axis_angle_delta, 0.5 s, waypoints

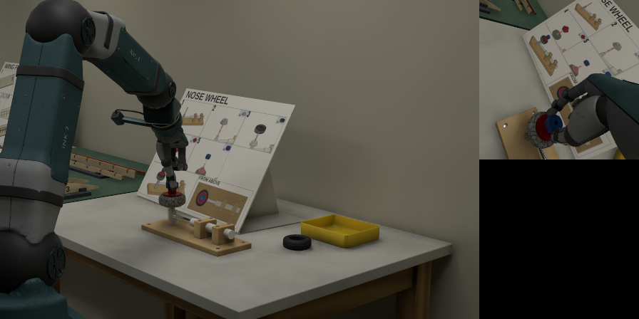R 520 331 956, 0 0 -100, 83 56 0, 4, tips 3 33 124, 25 59 126, 7 45 70. Base. Camera -364 -1057 1314, 60 78 -18, 80 -61 2

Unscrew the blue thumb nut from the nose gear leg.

position: 0.1 0.0 -0.1; gripper: 1.4; thumb: 0.4 -0.8 0.0; index: -0.2 0.8 0.0; middle: 0.0 0.0 -0.1
base: 0.0 0.0 0.0
